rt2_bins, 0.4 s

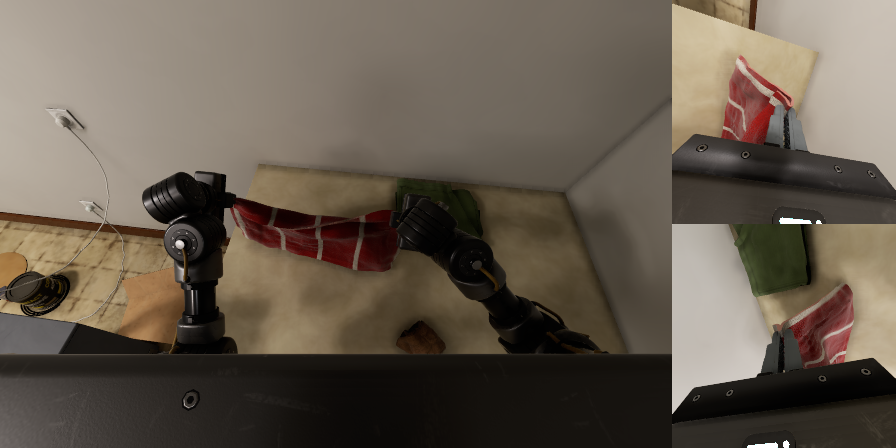R 477 -165 1072, 60 -9 -80, -79 14 -60, 4. L 537 264 1071, 60 -8 -80, 79 -10 60, 4. Base. Head 0 58. Camera 119 0 1625, 53 0 -85, 0 -100 0

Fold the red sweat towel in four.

0 142 139 165 122 103 132 255 143 142 164 126 102 126 255 128 128 128 128 128
